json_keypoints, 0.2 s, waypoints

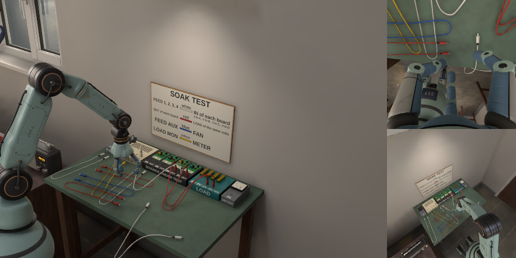R 404 -118 166, 1 -1 -100, -37 -93 0, 46, tips 0 -21 147, 47 27 147, -16 9 146. Base. Camera -660 -1202 1131, 74 50 -45, 58 -82 3
{"arm": {"points": [402.4, -117.2, 285.8, 416.1, -87.1, 165.8, 391.6, -148.9, 165.9], "thumb": [0.0, -20.8, 146.7], "index": [46.9, 27.1, 146.7], "middle": [-16.4, 9.2, 146.4]}, "base": [0.0, 0.0, 0.000]}

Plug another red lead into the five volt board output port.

{"arm": {"points": [376.9, -82.4, 270.9, 394.4, -53.7, 151.0, 360.7, -111.2, 150.9], "thumb": [0.0, -20.9, 146.7], "index": [47.1, 27.3, 146.7], "middle": [-15.7, 8.9, 146.5]}, "base": [0.2, -0.2, 0.000]}
